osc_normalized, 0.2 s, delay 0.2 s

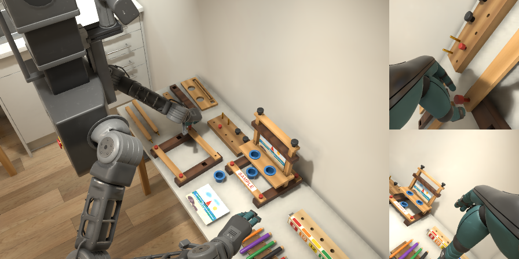R 236 -562 372, 39 14 -91, 86 30 41, 96, tips 15 -12 123, 21 106 124, 4 106 125, -13 107 122. L 475 123 80, -3 43 -90, -100 0 4, 22, tips 15 -21 124, 15 -73 126, 6 -43 74, -10 -40 66. Base. Camera -114 -946 1366, 34 59 -73, 85 -53 -3

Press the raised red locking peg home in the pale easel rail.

[0.000, 0.000, 0.000, 0.000, 0.000, 0.000, -1.00, 0.000, 0.000, 0.000, 0.000, 0.000, 0.000, 0.000, 0.000, 0.000, 0.000, 0.000, 0.000, -0.014, 0.002, 0.026, -0.071, -0.009, 0.000, 0.54, 0.000, 0.000, 0.000, 0.000, 0.000, 0.000, 0.000, 0.000, 0.000, 0.000, 0.000, 0.000, 0.000, 0.000, 0.000]
